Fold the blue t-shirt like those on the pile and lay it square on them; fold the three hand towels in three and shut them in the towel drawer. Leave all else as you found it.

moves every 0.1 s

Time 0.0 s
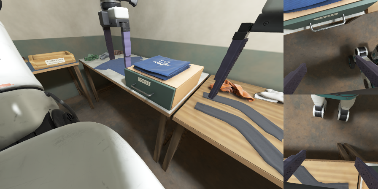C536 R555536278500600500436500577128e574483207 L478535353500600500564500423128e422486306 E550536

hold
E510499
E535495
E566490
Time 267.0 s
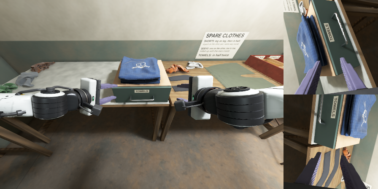C543 R548575329499560580499420560050e621517266 L468584339535551578482586452050e377527262 E500543

R525492490491500500500 L513521497508512498500e495522497
R525492490491500500500 L513521498508512497500
R524492491491501500500 L513522499507512497500
R523492491491501499500 L514523502506510497500
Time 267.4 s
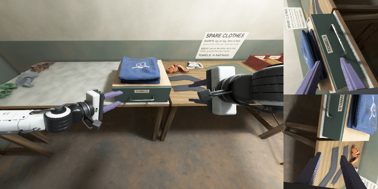C543 R559572325499571571499429571050e630519251 L474594338551541576478591466050e375538261 E500543

R524493490491500499500 L515524505505509496500
R524493490491500500500 L517525508505508496500
R524493490491501500500 L518525510505508496500
R522493490491501499500 L519523512505508495500
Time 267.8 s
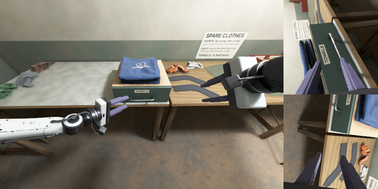C543 R570569320499580560499440580050e635523242 L481605341563532571479595476050e378552263 E500543

R521494490491500499500 L519521513505508495500
R518495491492500499500 L520518514505507496500e514538502
R516495492492500500500 L520514514505507496500e516539499
R514496492492501500500 L519512515503505497500e518534501
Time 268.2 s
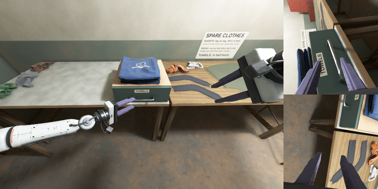C543 R578566316499587549499451587050e636525238 L490613347573522565484597485050e384569264 E500543

R513497492492501499500 L519511517501502499500
R512497493492500499500 L522507519
R510498494492500500500 L522506520
R507498495494500500500 L519504518
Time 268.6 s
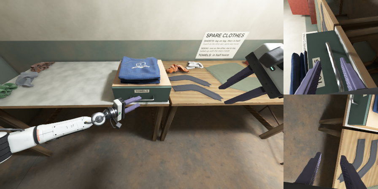C543 R583565312499592538499462592050e636524238 L500617355574521563484598486050e394577269 E500543

R504499496496500499500 L514502514
R502499498498500499500 L507500508
R500500499499500500500 L502500503
R500500500
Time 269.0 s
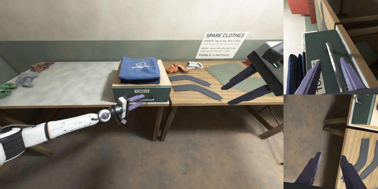C543 R584564311500594534498466594050e636523238 L504618358574521564484598486050e398578272 E500543

hold
hold
hold
L500499501502500498495e502509495
L500499501504500495490e503515490
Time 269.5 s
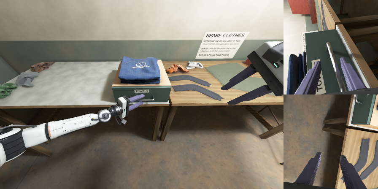C543 R584564311500594534499466594050e636524238 L504617359574520564485598487050e398579272 E500543

L499500500504500495500
L499499499505500495486
L500498500505500495500
L501498500504500495500
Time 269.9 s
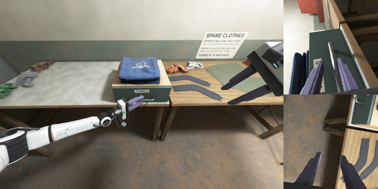C543 R584564311500594534499466594050e636524238 L504617358575510565492599493036e400580272 E500543

hold
L500500500501500499500
L500500500
hold
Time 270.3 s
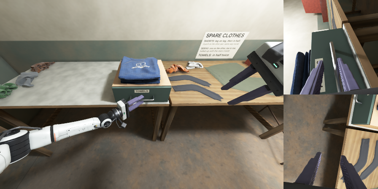C543 R584564311500594534499466594050e636524238 L504617359576505565496600497037e400581272 E500543

L500500500500500500464
hold
hold
hold
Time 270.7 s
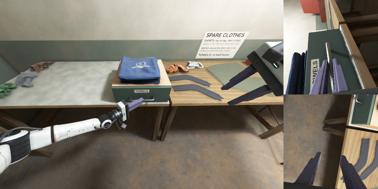C543 R584564311500594534499466594050e636523238 L504620358576507565496600495012e401581271 E500543

hold
hold
hold
hold
hold
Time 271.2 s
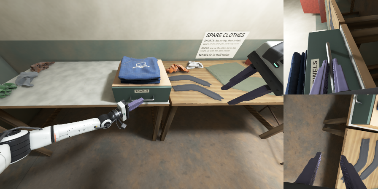C543 R584564311500594534499466594050e636523238 L504620358576507565496600494013e400581271 E500543

hold
L501488497
L501488492
L501488485
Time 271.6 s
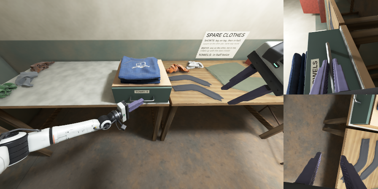C543 R584564311500594534499466594050e636523237 L504620355576508565495600494013e400581270 E500543

L501488481
L501488480
L501488480
L501488480
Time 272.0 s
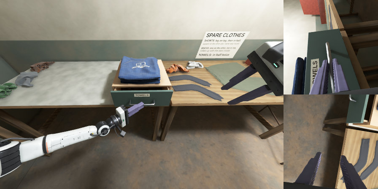C543 R584564311499594534499466594050e636523237 L504620347576508565495600494013e396585264 E500543

L501488480
L501488480
L501488479
L501488479
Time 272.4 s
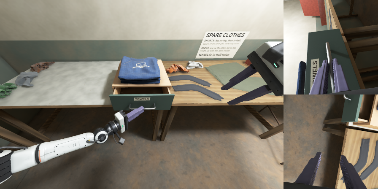C543 R584564311499594534499466594050e636523237 L504620338576508565495600494013e393587258 E500543

L501488479
L501488480
L501488480
L501488479
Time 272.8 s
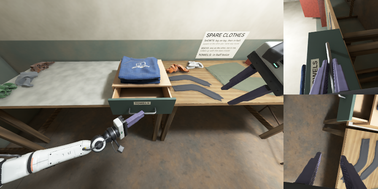C543 R584564311499594534499466594050e636523237 L504620329576508565495600494013e391588253 E500543

L500488479
L500488483
L500488488
hold
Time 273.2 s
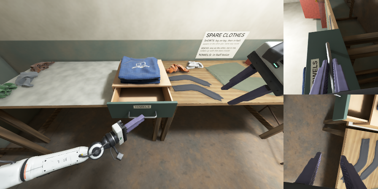C543 R584564311499594534499466594050e636523238 L504620323576508565495600494013e389588250 E500543

L500488497
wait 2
L500488499
L500490498
L500494496
